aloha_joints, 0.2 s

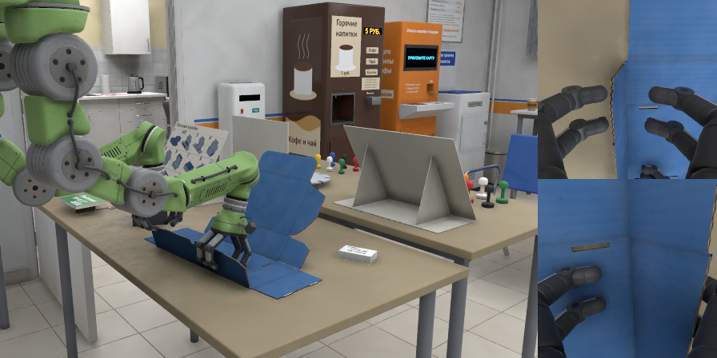R joints -10 1 48 46 119 151 -55, 457 -126 11, -31 -3 -95, -95 -4 31, 46, tips 18 -31 130, 18 31 131, -18 30 131, -18 -31 130. L joints -10 -24 52 86 128 142 -41, 426 119 61, 6 -7 -100, 100 6 5, 38, tips 19 27 130, 18 -27 130, -18 -27 130, -18 27 130. Torso joints 698. Base. Camera -209 -1155 510, 61 76 -22, 78 -62 0
[-0.181, -0.410, 0.905, 1.497, 2.234, 2.484, -0.711, 0.30, 0.019, 0.027, 0.130, 0.018, -0.027, 0.130, -0.018, -0.027, 0.130, -0.018, 0.027, 0.130, -0.171, 0.026, 0.837, 0.808, 2.078, 2.632, -0.962, 0.37, 0.018, -0.031, 0.130, 0.018, 0.031, 0.131, -0.018, 0.030, 0.131, -0.018, -0.031, 0.130, 0.698, 0.000, 0.000, 0.000]

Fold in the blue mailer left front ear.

[-0.183, -0.401, 0.899, 1.490, 2.237, 2.481, -0.706, 0.31, 0.019, 0.027, 0.130, 0.018, -0.027, 0.130, -0.018, -0.027, 0.130, -0.018, 0.027, 0.131, -0.165, 0.062, 0.805, 0.768, 2.090, 2.631, -0.971, 0.42, 0.018, -0.037, 0.132, 0.018, 0.031, 0.131, -0.018, 0.030, 0.130, -0.018, -0.031, 0.131, 0.698, 0.000, 0.000, 0.000]
